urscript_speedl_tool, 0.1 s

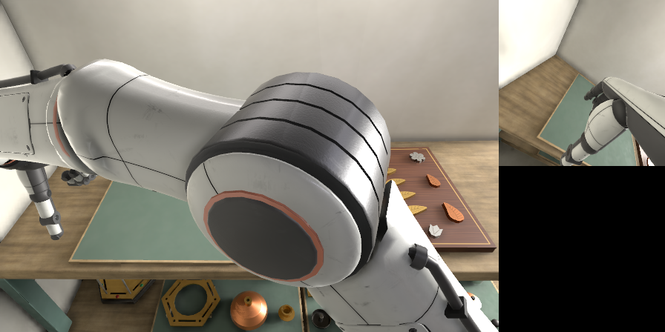R -367 443 440, 1 100 0, 3 0 100, 100, tips 21 -16 175, 21 148 176, 9 62 106, -14 57 94, -30 55 85. Base. Camera 605, -2 65 76, 100 4 0

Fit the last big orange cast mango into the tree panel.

speedl(in_tool([0.002, 0.000, -0.004, -0.05, -0.02, 0.03]), a=5)
rq_move(68)
set_thumb([0.000, 0.000, 0.000])
set_index([0.000, 0.000, 0.000])
set_middle([0.000, 0.000, 0.000])
set_ring([0.000, 0.000, 0.000])
set_little([0.000, 0.000, 0.000])
set_base([0.000, 0.000, 0.00])
